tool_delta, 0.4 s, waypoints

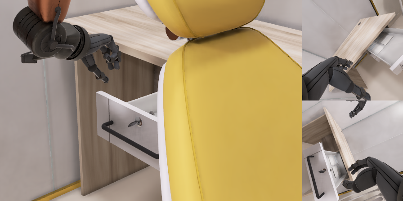R -82 360 969, 40 88 26, 36 -41 83, 26, tips 13 20 104, 20 58 105, 5 59 105, -9 34 55. L -206 262 1251, 0 100 0, -74 0 -67, 81, tips 13 10 103, 18 -89 104, 3 -89 105, -11 -90 102. Camera 612, 0 40 92, 100 -1 0

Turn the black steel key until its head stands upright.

R545494555462486472499t500500500i501501500m500500500r500500500 L500500500
